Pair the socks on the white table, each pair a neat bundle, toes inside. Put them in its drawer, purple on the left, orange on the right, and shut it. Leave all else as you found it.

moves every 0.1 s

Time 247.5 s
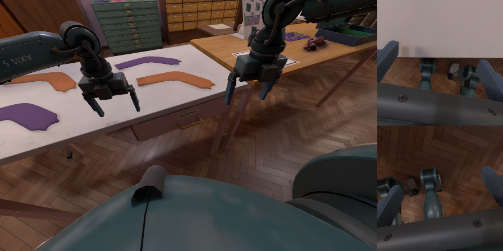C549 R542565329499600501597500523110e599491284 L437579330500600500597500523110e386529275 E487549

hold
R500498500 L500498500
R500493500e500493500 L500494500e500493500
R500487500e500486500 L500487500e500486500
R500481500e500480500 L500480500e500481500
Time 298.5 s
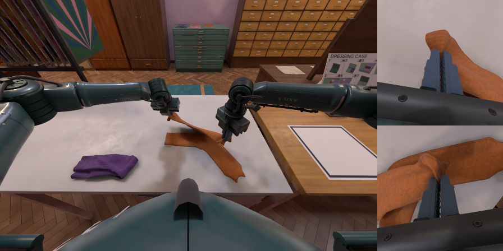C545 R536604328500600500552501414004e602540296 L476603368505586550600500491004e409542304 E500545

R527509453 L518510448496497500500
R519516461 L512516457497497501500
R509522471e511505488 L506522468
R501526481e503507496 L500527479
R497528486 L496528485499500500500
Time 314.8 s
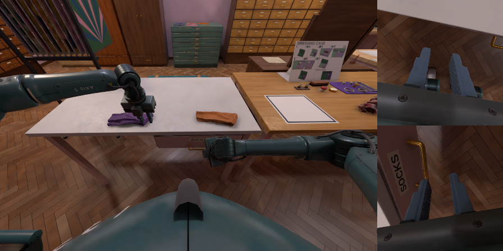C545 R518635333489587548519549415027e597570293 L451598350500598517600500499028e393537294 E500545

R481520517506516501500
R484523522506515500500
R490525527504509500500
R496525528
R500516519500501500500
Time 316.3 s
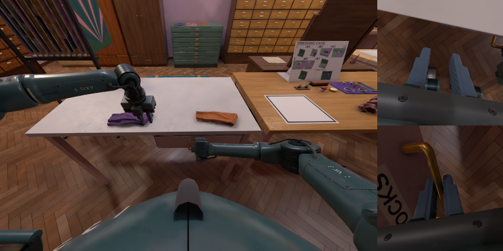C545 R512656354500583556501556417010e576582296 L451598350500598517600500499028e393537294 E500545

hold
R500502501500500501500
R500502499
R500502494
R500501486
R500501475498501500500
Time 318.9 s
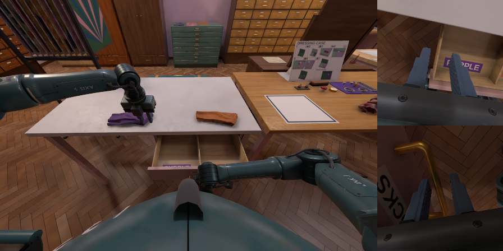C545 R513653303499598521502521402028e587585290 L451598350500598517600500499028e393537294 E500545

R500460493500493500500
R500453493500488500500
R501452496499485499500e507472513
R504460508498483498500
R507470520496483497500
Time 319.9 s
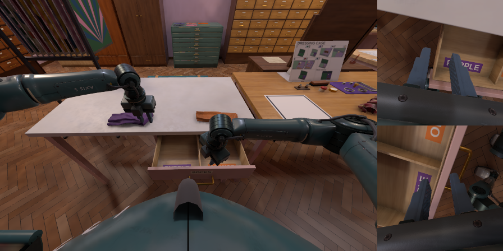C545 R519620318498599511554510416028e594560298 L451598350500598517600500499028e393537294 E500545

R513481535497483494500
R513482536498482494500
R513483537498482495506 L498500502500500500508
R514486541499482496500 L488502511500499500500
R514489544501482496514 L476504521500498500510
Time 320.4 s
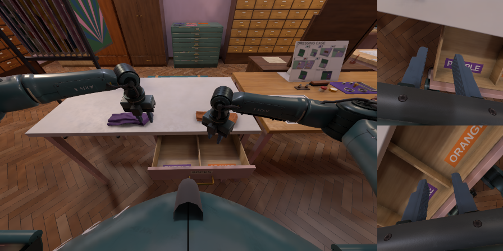C545 R526611338505600507578501437034e592552301 L450598352500598517600500500036e393537294 E500545

R513493547502482497500 L466506529
R513495549502481499508 L462507534500498500508
R514496551502481500500 L460507535500498500500
R514496552503481499509 L461507535500498500508
R514496551503482499500 L461507535501498500500
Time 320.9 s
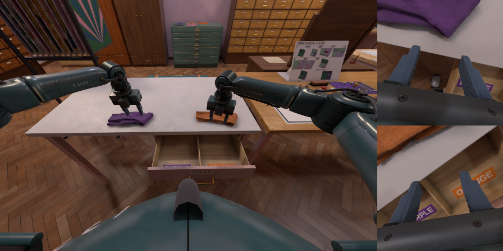C545 R533607363504599512594500466059e585549305 L430602369499599517600500503059e393540295 E500545

R513497549503482500505 L461509535501498500505
R511505543503484500500 L467514530501498500500
R509514533502487500500 L474520523500498501500
R505524519 L485527514
R502528507501497500500 L495529505
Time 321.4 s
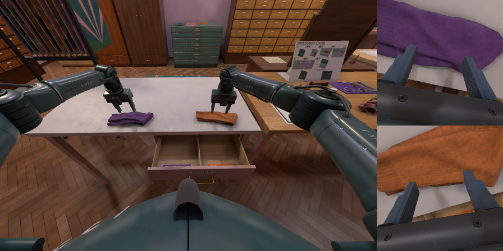C545 R538612383501599515599501490064e574551308 L415611382499599517600500506064e402546300 E500545

R500520501501499499500 L500520501501500500500
R500508500
hold
hold
hold
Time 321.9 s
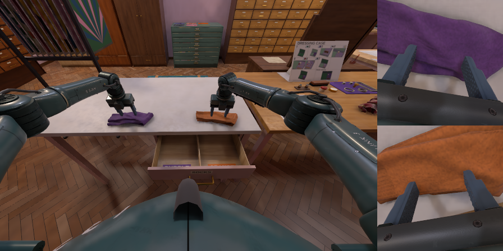C545 R538617383502599516600500491064e573554308 L415616383499598517600500506064e402549300 E500545

hold
R499510502 L500512502
R498519503 L500523504
R498521503 L501525504
R499514503 L500516503
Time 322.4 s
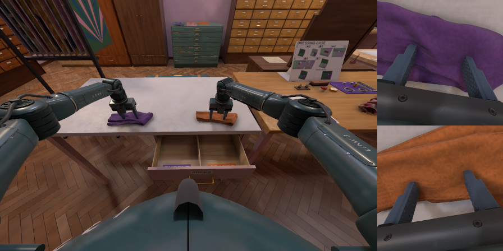C545 R538623384502599516600500491064e570557308 L415623384499599517600500506064e406553302 E500545

R500506501 L500508501
hold
hold
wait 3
R499505500500500501490 L500504500500500500490
R499505499500500501490 L500504499500500500490
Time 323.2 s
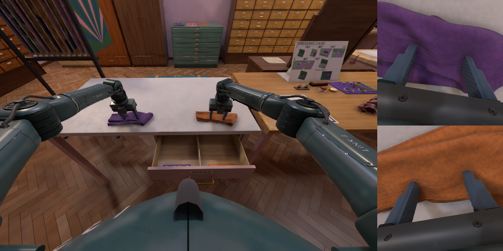C545 R538623385501599516600500490058e569557309 L415624384499598518600500506059e406554302 E500545

R499505499500500500490 L500504499500500500490
R499505500500500500490 L499504500499500500490
R499505500499500500490 L499504500499500500490
R500505500499500501490 L500504500499500501490
R500505500500500501490 L500504500500500501490
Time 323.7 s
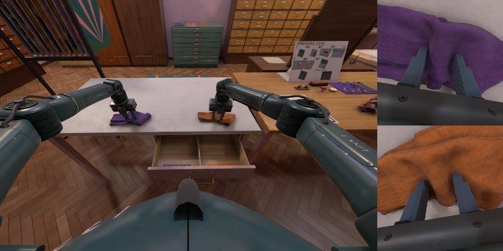C545 R538623385501599516600500490034e569557309 L415624384499598517600500506035e406554302 E500545

R500505499500500500490 L500504500500500500490
R499505499500500500490 L499504500500499500490
R499505500499500500490 L499505500499499500490
R499505500499500500490 L499505499499500500490
R499505500499500500491 L499505499499500500491
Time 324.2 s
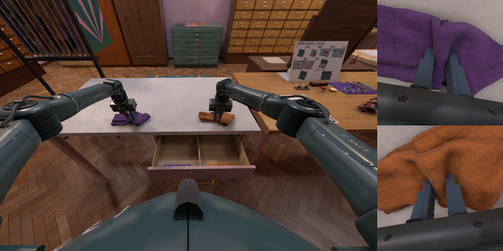C545 R537623385502599516600500490013e569557309 L415624384499598518600500506015e406553302 E500545

R500505500500500500492 L499505500500500500491
R500505500500500501494 L499505500500500501493
R500505500500500500494 L499505500499500501494
R500504500499499500495 L499503500499500500494
R500493500499499500495 L499493500499500500494
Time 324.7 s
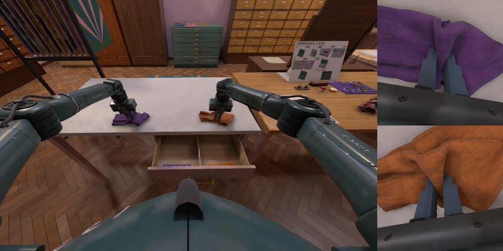C545 R538623385501599516600500491010e569557309 L415623384499598518600500506011e406553302 E500545

R500480500499500500495 L499480500500500500494
R500468500 L500468500
R500461500 L500461499500500500500
R500460500 L500460500
R500460500 L500460500
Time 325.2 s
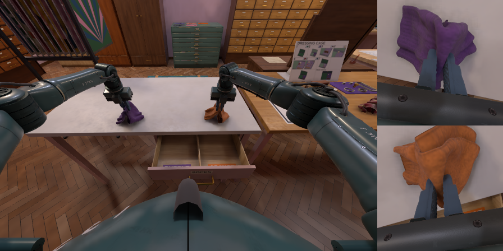C545 R538605384501599516600500490010e572549309 L415606384499598518600500507011e403545301 E500545

R500461500500500500500 L500461500
R500463500 L500464500
R500477500 L500477500
hold
L500500500
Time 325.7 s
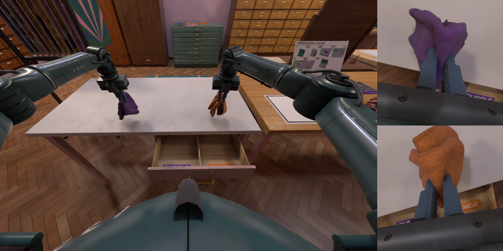C545 R538593384501599516600500490010e573542309 L415594384499598517600500507011e402539300 E500545

R500500501
hold
hold
hold
hold
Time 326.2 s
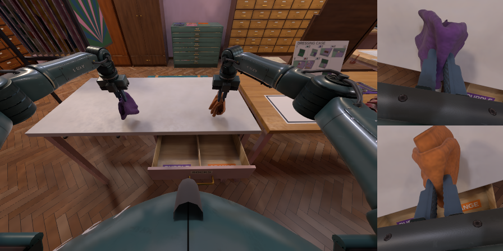C545 R538593384501599516600500490010e573542309 L415594384499598517600500507011e402539300 E500545

hold
hold
hold
hold
hold
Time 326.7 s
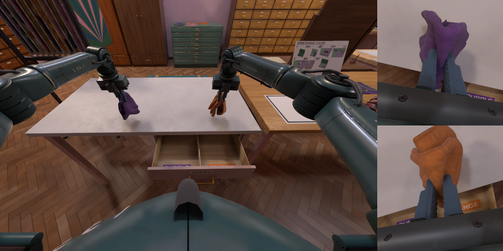C545 R538593384501599516600500490010e573542309 L415594384499598517600500507011e402539300 E500545

hold
hold
hold
hold
hold
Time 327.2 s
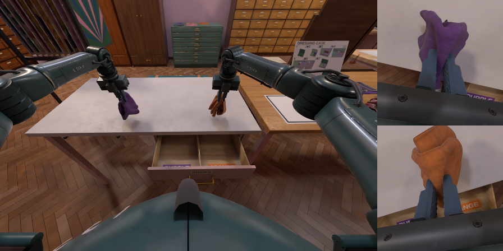C545 R538593384501599516600500490010e573542309 L415594384499598517600500507011e402539300 E500545

hold
hold
hold
hold
hold
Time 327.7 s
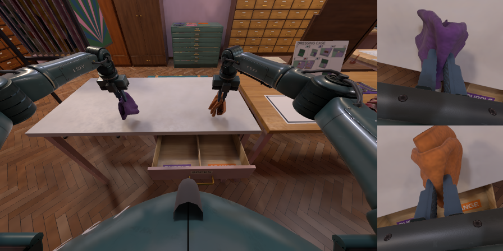C545 R538593384501599516600500490010e573542309 L415594384499598517600500507011e402539300 E500545

hold
hold
hold
hold
R497501490500498503500 L520501490499500503500
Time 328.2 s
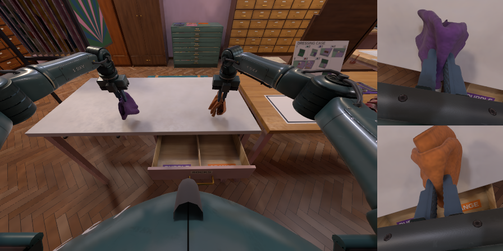C545 R538593384501599516600500491010e573542309 L415594384498598517600500507011e402539300 E500545

R495502480499496507500 L540502480497500506500e501492500
R495501475498495509500 L550501474497501508500e506490504
R495501475498495509500 L549501474496501508500e512491506
R493501474498495508500 L548502474496501508500
R493501474497496508500 L548502474496501508500
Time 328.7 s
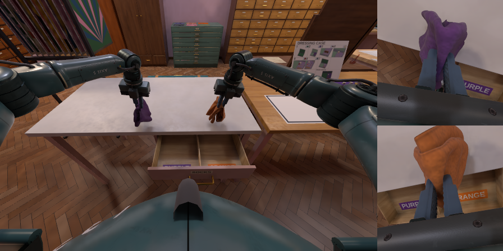C545 R535594371486598513599515499010e587545304 L441595371485598512599515505011e406535302 E500545

R494501473497496509500 L547501471497501508500
R495502470497496509500 L545501469497500509500
R495501465498497509500 L541501465497500509500
R494502461498497510500 L538502461497500509500
R495505458497498510500 L533505457497500509500
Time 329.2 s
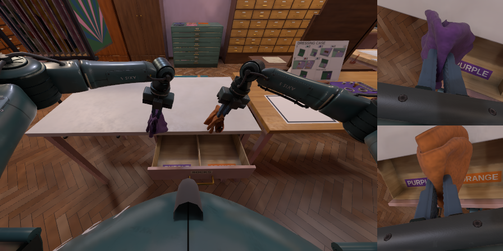C545 R532595353469595508595531504010e600549296 L463595352469595507595531504011e417532307 E500545

R495510457497499509500 L529510456497500509500
R497524463498499508500 L522524462498500508500
R497538471498499506500 L516538471499500506500
R499549484499500504500 L508549484499499503500
R500554494 L504554494
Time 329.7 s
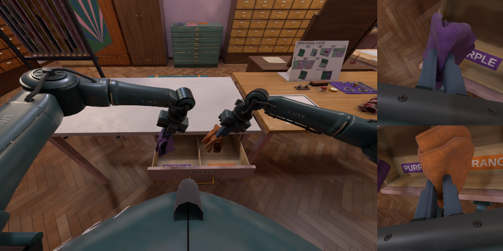C545 R530612338459591505591541503010e610558286 L472613337459591504591541504011e427539310 E500545

R502556499500500500500e496519497 L502557499
R504554500e494517499 L505554500
R513545500500500499500 L513545500500501498500
R523536500500500497500 L523535500500501497500
R530528500501500495500 L529528501500501495500
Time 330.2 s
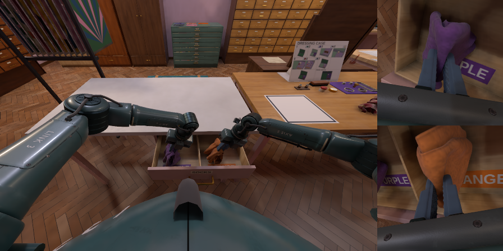C545 R537637339462592504592538503010e609567284 L479637337462592504593538503011e435554310 E500545

R533526500500500493500 L532525501501501493500
R532524500500501491500 L532523500501500491500
R530523500500501490500 L531523500500500490500
R528522500501500489500 L528523501500501489500
R524520500500500489511 L524520501500501489510
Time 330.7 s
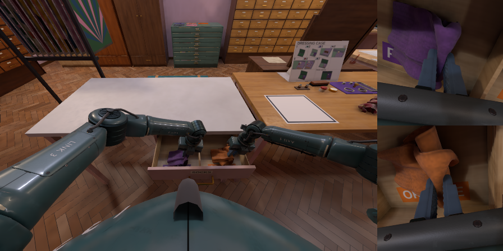C545 R553649339478597505598522503012e610568282 L494650338478597505598522502011e444564308 E500545

R514512501 L514512500
R505503501500500497524 L505503500500500497525
R500498500 L501498500
hold
R500499500
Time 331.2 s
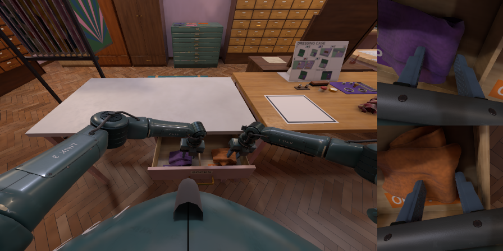C545 R555651339483598505598517503042e610568282 L497651338483598505598517502042e445566307 E500545

L499499500
hold
hold
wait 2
R500484500 L500485500
R500469500 L500469500
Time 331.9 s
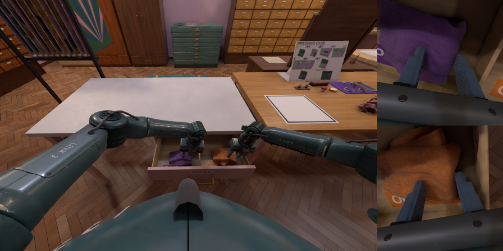C545 R555649339483598505598517503042e610567282 L497649338482598504598517502042e444564307 E500545

R500459501500501498500 L501459500501500498500
R501458500500501495500 L501458500500500495500
R501454499500500491500 L499454500500501491500
R498455495500500488497 L496453499500501488500
R485469484501501490500 L483462496499500490500
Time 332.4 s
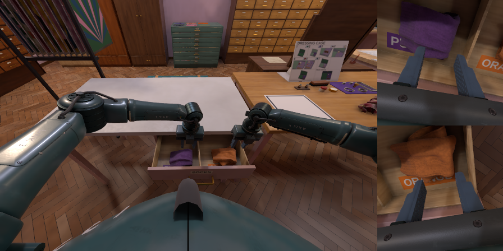C545 R555626338494600506600506502040e612558283 L496626338494600506600505501042e431552310 E500545

R473488473503501494497 L469476494498500494500
R466503466503500497500 L460488493
R464509464503500499500e491506508 L457495493
R464513463503500500500 L456498493498500500500
R464513464504500500495 L457498493
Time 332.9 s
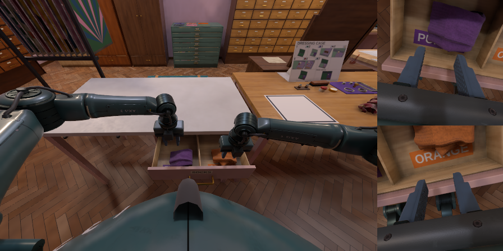C545 R539625321500599512600500501037e608560287 L477618334500600504600500501042e409547304 E500545

R464513464503500500500 L457498493
R464512464503500501500 L457498493499500501500
R464512464503500501500 L457498492498500501500
R465514465503500500496 L457497492e469492477
R468520469503500500500 L457497492499500500500
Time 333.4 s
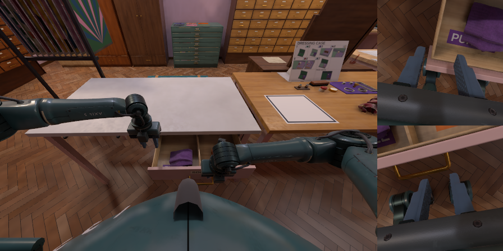C545 R520632302500598518600500501028e595570294 L454617330500600501600500501042e391545293 E500545

R472526475503500500500 L458496491499500500500
R483534486 L464496490
R493541496 L470495490
R499544502 L474495490
R500540504 L477495491
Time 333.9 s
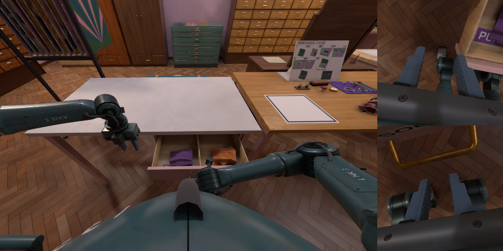C545 R512650296500598521600500501028e585582293 L436614325500600501600500501042e378543279 E500545

R500525503 L485497494
R500509501
hold
R501500500
hold
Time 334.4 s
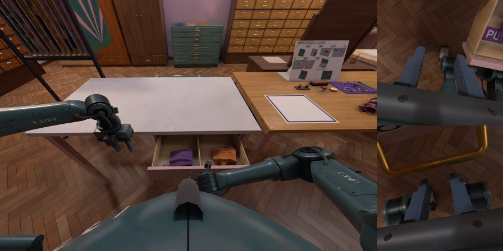C545 R512657297500598521600500501028e585584292 L432613323500600501600500501042e376543276 E500545

hold
hold
L500501501
hold
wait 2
R500500511
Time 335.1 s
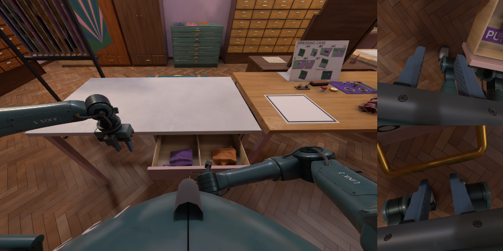C545 R512657297500598521600500501028e585584292 L432614324500600501600500501042e376543276 E500545

R499500522
R499500529
R499500532
R500500543
R500500549
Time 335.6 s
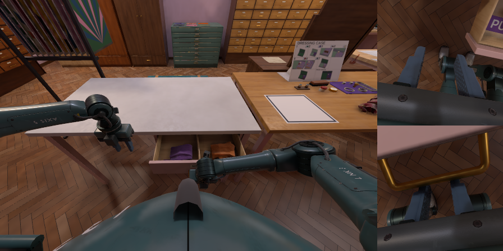C545 R512657311500598520600500502028e584581295 L432614324500600501600500501042e376543276 E500545

R500499552
R500499552
R500499552
R500499551
R500498541
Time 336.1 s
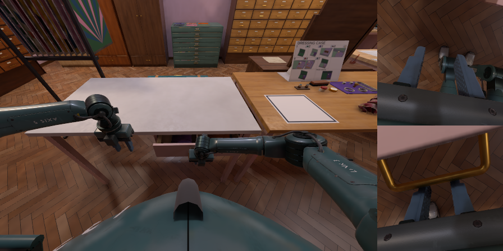C545 R511657336500598519600500502028e577577299 L432614324500600501600500501042e376543276 E500545

R501498530 L500500500
R501498522
R501498519
R500498517
R500498516
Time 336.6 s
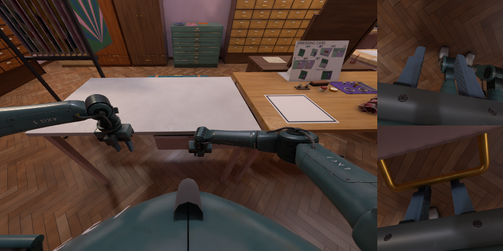C545 R511657346500598520600500502028e573576301 L432614324500600501600500501042e376543276 E500545

R501498511
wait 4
R501498504
hold
R501498505
R501498506
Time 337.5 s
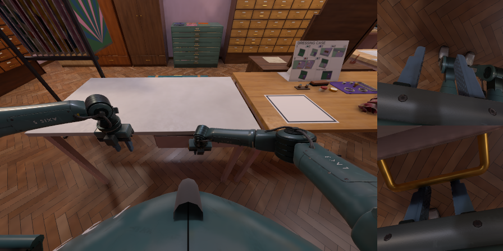C545 R511657348500598520600500502028e572576302 L432614324500600501600500501042e376543276 E500545

hold
R501498505
R501498506
R501498507
hold
R500500500500500500500
R500499501501500500500
R500499501501501500500
